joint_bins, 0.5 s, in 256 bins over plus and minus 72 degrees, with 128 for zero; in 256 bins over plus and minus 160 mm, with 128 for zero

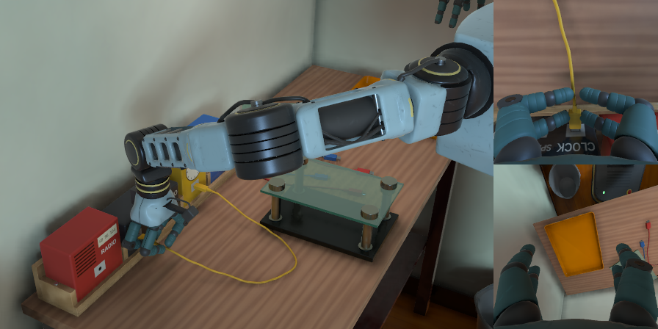R joints 122 89 -99 117 -79 110 120, 362 -392 1078, 0 0 -100, 0 100 0, 112, tips 19 -66 131, 19 66 131, -19 66 131, -19 -66 131. L joints 92 75 -117 85 -88 65 112, 441 480 814, -1 1 -100, -22 97 1, 6, tips 19 12 106, 19 -10 105, -19 -15 108, -19 13 108. Torso joints 686. Base. Camera -352 1058 1599, 60 -61 -52, -71 -70 1

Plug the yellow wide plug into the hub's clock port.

128 127 128 128 128 128 128 255 128 128 128 128 128 128 128 128 128 128 128 128 127 124 129 122 131 128 125 0 128 125 127 128 130 128 128 131 126 128 125 127 128 128 128 128
